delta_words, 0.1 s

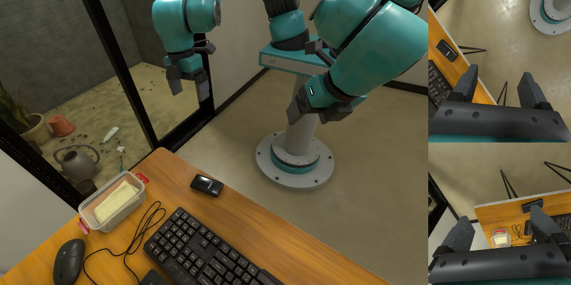R -105 329 535, 3 99 -13, 82 -10 -57, 94. L 177 310 369, -25 90 36, 97 21 16, 68. Camera 526, -7 71 70, 99 10 0

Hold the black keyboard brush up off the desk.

R left 4 down 6 near 33 tipnear 2 ccw 2 tipright 1 L left 38 down 21 near 16 tipaway 7 ccw 12 tipleft 2
